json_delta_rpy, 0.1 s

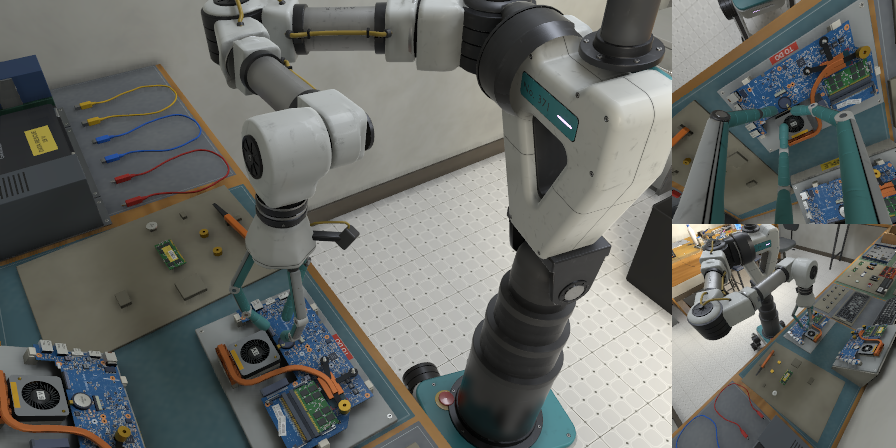R 437 4 65, 9 0 -100, 71 70 7, 24, tips 0 -18 200, 16 9 199, -16 9 200. Base. Camera 492 487 694, -20 -71 -68, -96 28 0

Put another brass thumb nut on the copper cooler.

{"arm": {"position": {"x": 7.8, "y": -24.7, "z": -0.1}, "rotation": {"roll": -0.7, "pitch": 0.6, "yaw": 7.6}}, "base": {"forward": 0.0, "left": 0.3, "turn_left": 0.0}}
